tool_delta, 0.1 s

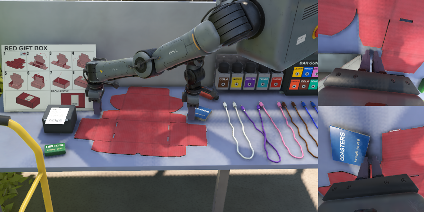R 165 972 1383, 0 100 0, -3 0 -100, 12. L -254 972 1410, 0 100 0, -10 0 -100, 12. Base. Camera 997, 1 56 83, 100 -2 0

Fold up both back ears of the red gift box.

R500506510 L501504510500500500500 B500500500
